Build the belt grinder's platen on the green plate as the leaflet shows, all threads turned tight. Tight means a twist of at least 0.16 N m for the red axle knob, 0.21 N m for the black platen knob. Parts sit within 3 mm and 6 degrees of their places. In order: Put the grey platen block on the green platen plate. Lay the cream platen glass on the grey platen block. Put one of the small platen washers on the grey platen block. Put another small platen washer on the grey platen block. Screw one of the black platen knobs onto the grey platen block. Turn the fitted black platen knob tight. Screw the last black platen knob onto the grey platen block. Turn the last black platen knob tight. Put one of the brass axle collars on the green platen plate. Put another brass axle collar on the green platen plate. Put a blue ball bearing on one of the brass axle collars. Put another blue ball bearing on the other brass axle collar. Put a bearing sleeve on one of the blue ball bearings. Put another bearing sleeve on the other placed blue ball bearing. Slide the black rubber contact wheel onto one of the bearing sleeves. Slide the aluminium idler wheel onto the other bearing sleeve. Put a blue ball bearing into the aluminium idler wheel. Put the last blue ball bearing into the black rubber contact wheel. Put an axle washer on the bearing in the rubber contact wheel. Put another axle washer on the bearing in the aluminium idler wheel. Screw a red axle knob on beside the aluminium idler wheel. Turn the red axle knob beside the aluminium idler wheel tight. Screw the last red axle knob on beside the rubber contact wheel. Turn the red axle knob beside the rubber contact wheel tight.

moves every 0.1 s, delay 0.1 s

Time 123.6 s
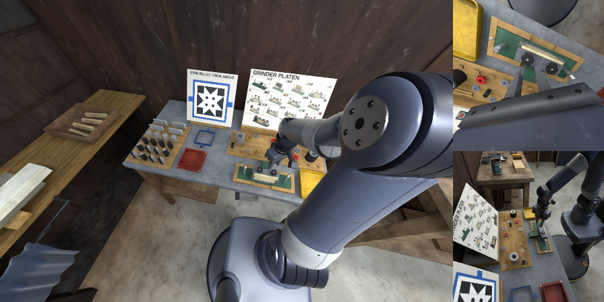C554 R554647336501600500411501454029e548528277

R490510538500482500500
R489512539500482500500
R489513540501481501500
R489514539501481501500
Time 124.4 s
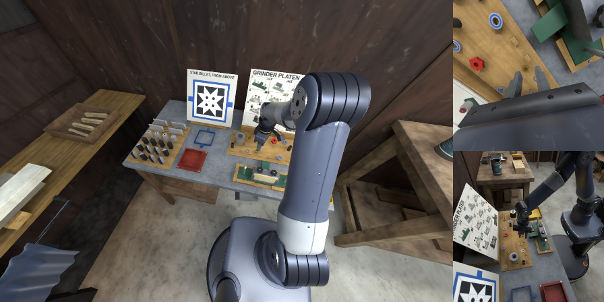C554 R545657369500600500447500415029e545542305

R499501504
hold
R501499499500500500500
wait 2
R500500499
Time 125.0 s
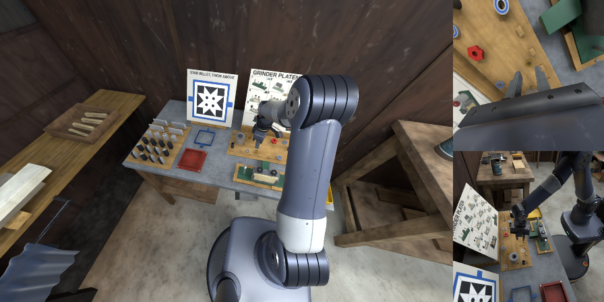C554 R544659372501600500452501412029e545544308

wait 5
R501499499
hold
hold
R500500499
R500506499
R500514499
R500524499
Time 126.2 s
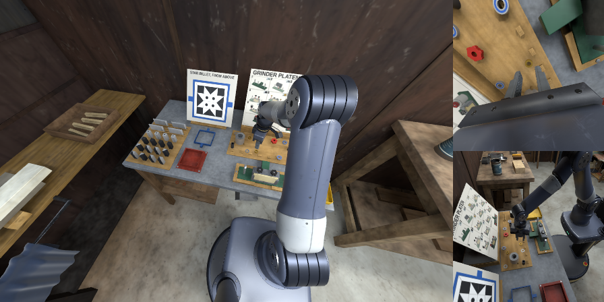C554 R544660372501600500452501412029e545545309

R500530499
R500523500
R500515499
R501506499
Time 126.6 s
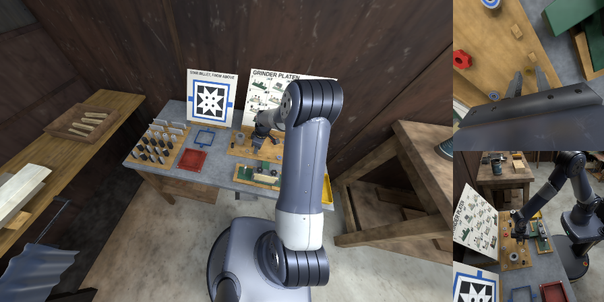C554 R544671372501600500452500412029e544550314

R501502499
hold
hold
R500499499500500500485
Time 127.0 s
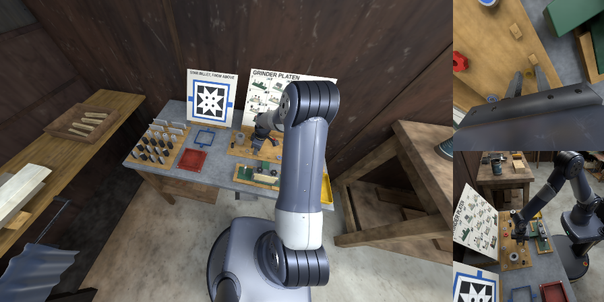C554 R544673372501600500452500412029e544551315

hold
hold
hold
R501498500
R500491500500500500493
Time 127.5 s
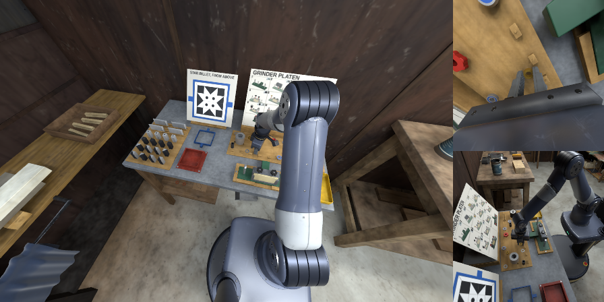C554 R544673372501600500452500412020e544551315

R500483498500500500504
R497475492500499500500
R493470485
R486471475500498500500
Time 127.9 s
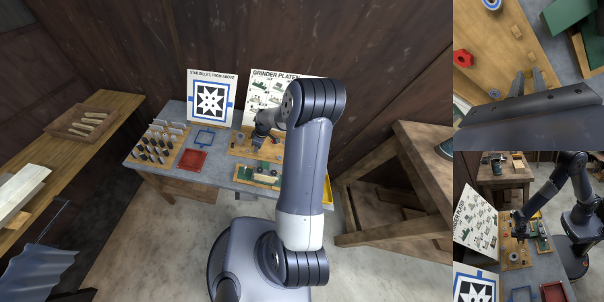C554 R544666371501600500453501412020e544547311

R481474466500497501500
R479475461500497501500
R478475459500498500500
R477476458499497500500
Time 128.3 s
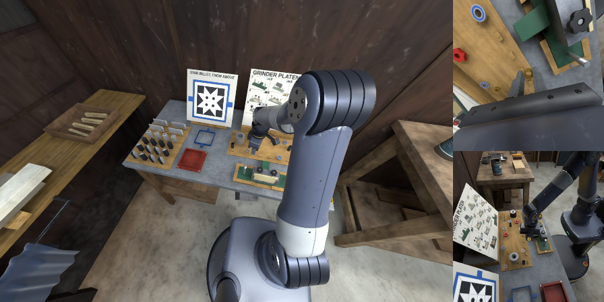C554 R535653356500600501456501410020e540534292

R478479460499497500500
R482483466499498500500
R487489475499498500500
R493494486
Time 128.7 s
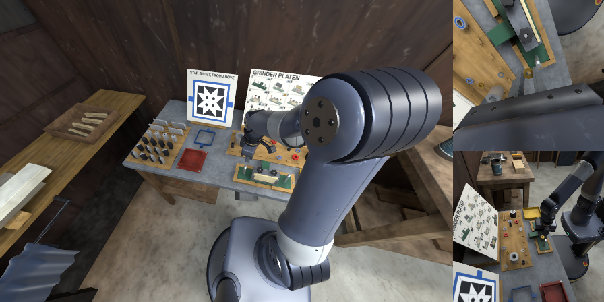C554 R527645341501600501459501409020e539529280

R497497494500500501500
hold
hold
hold
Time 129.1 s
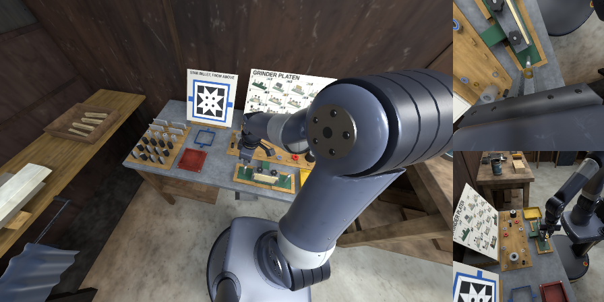C554 R524644338500600500460500408020e539528277

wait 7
R501505499
R501511499
R501516500
R500517500
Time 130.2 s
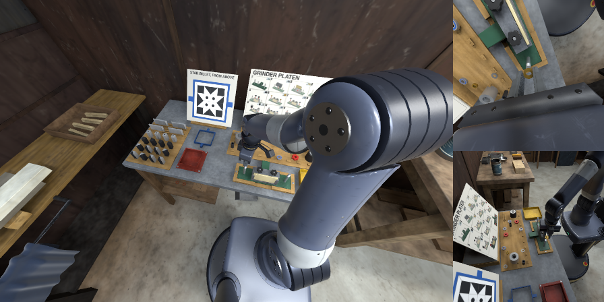C554 R524646337500600500460500408020e538528279

R500514499
R501508499
R501503500
hold
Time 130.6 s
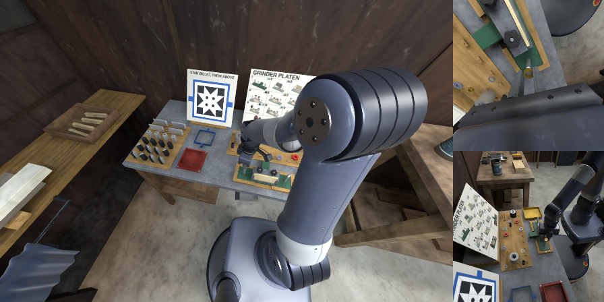C554 R524653338500600500460500408020e537530283

hold
hold
R500509499
R500521499
R501531500
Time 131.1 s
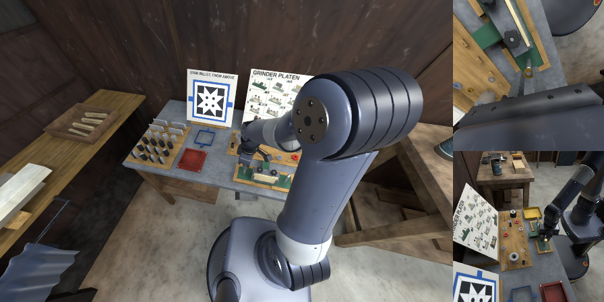C554 R524654338500600500460500408020e537531285

R501535500
R501529499
R500519499500500500510
R500509499500500500508
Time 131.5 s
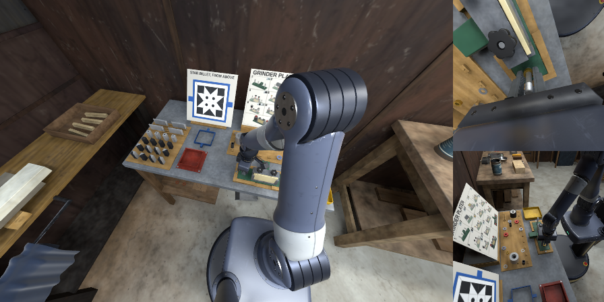C554 R524668338500600500460500408020e534537296

hold
hold
R501498500
R501491500
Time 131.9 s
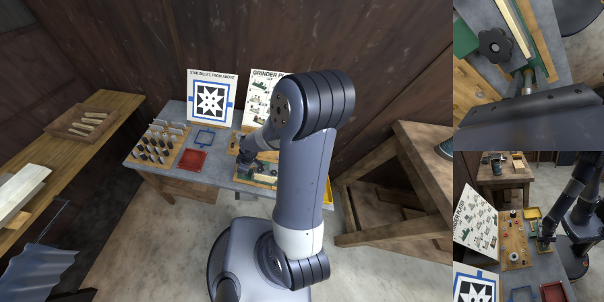C554 R524671338500600500460500408028e534538298

R501481500
R501467499
R501457499
R501457500500499500500
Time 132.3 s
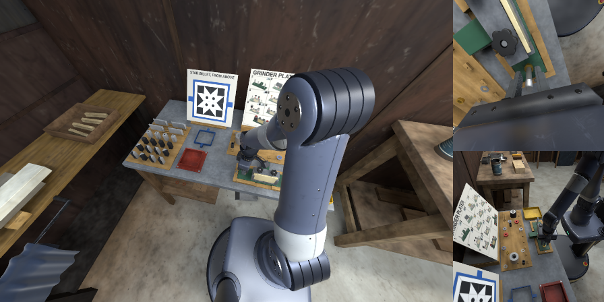C554 R524662338500600500460500408028e535534291

R501463505500498500500
R504479516500495500500
R507494529500492500500
R509504541500488500500
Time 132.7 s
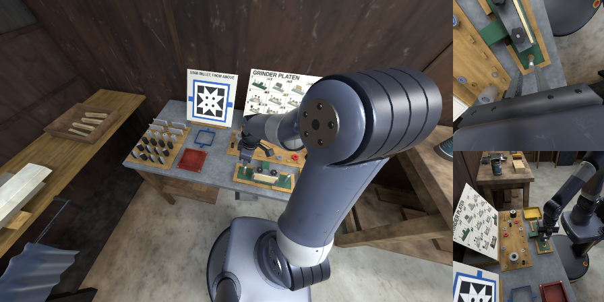C554 R525647343500600500465500406028e538531284

R511509548500486500500
R511511550500486500500
R511510550500485500500
R511511551501485500500
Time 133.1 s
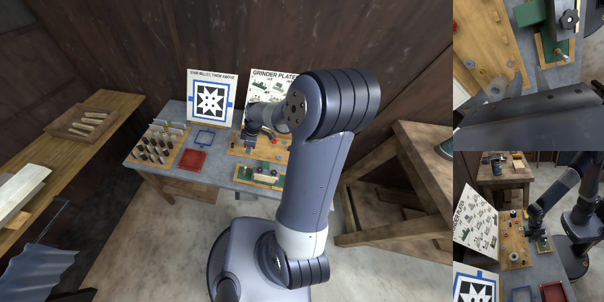C554 R530651364500600500486500401028e539540301

R512511551501485500500
R511510549501485500500
R511510549501486500500
R509508539501489500500
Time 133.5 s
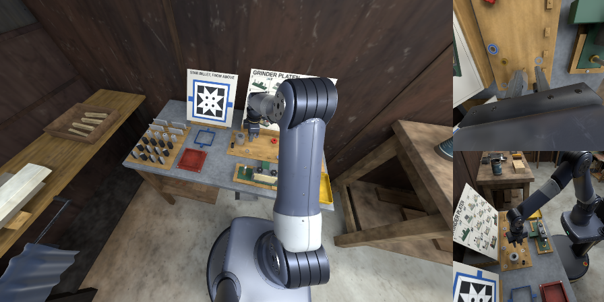C554 R534655384500600500506500400028e540550313

R507506529501491500500
R504503516501495500500
R502501506
hold
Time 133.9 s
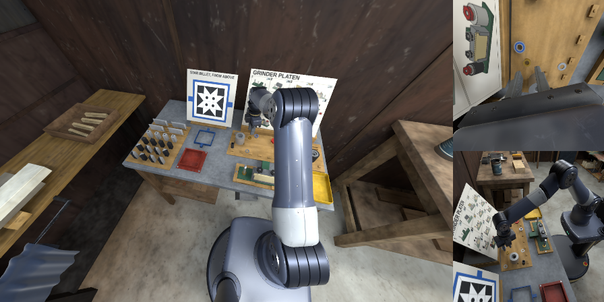C554 R537659397500600500520500402028e541560322

hold
hold
R500499499500499500500
hold
R500499499500500500500
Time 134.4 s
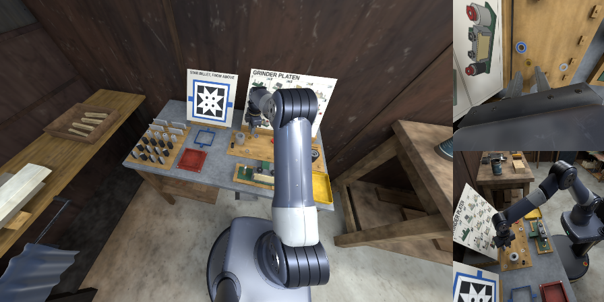C554 R537659398500600500521500402028e541560323

hold
hold
R501506499
R501514499
R500524499
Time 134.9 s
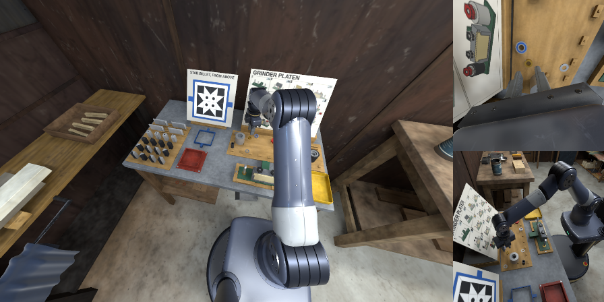C554 R537661398500600500520500402028e541561323

R500529499
R500524499
R501514500
R501506499
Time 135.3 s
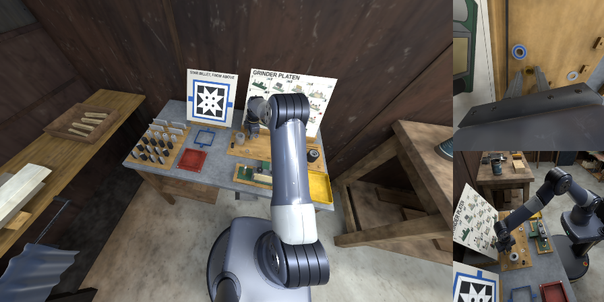C554 R537672398500600500520500402028e541566327

hold
hold
R500499500500500500487
hold
hold
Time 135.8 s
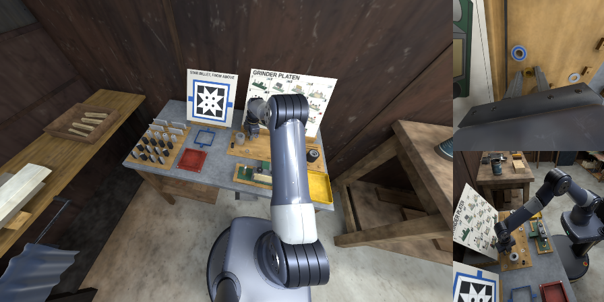C554 R537673398500600500520500402024e541567327

hold
R501498498
R501491498501500500494
R501483498
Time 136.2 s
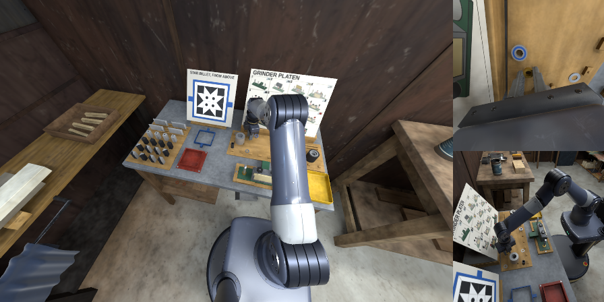C554 R537672398500600500520500402020e541566327

R505477490
R510477480
R515480469
R520485461
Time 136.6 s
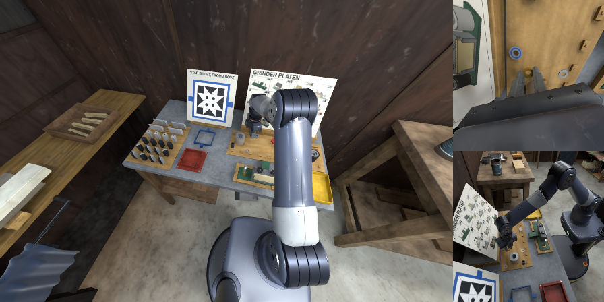C554 R539664394501600501520501402020e542559322

R523486455
R523486453499500500500
R524486452
R523486453
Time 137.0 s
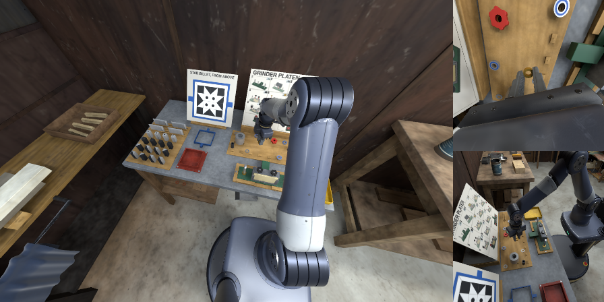C554 R549658375500600501520501402020e547545309

R524486452
R524487453
R524486453
R523486453
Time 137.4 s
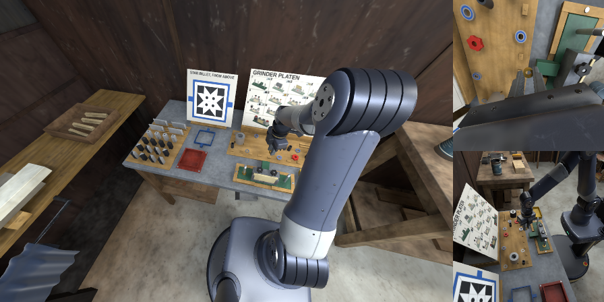C554 R559652354500600501520501402020e551535293

R524486452
R523487455
R519489463
R514492472
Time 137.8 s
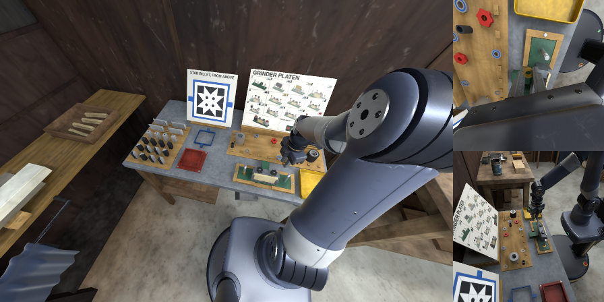C554 R570646332500600501520501402020e552527273

R508495484
R504498493
hold
hold
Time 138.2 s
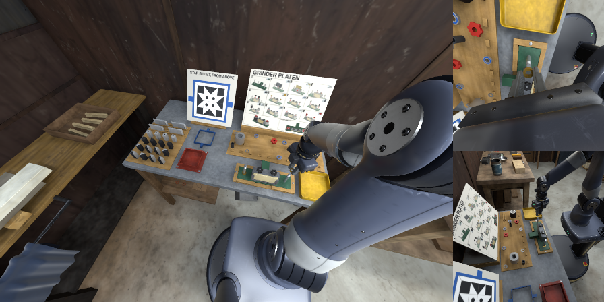C554 R573644326501600500520500402020e552526269

hold
hold
hold
hold
hold
hold
R500500500
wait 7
R500505499
R500511499
